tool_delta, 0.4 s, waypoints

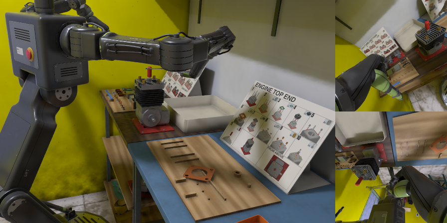R 48 237 1126, -89 15 43, 10 98 -14, 0, tips 18 43 124, 17 52 124, 7 45 63, -10 43 55, -22 42 51. L -320 203 1455, -1 100 0, -93 0 -36, 72, tips 15 12 123, 15 -105 124, 6 -44 75, -10 -40 66, -21 -39 60. Base. Camera 559, 2 35 94, 100 -4 0

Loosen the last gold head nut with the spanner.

R484490499501511502501t503531483i507472484m500500499r500500500l500500500 L498499501500500500499t500500500i500500500m501500500l500500501 B500500500
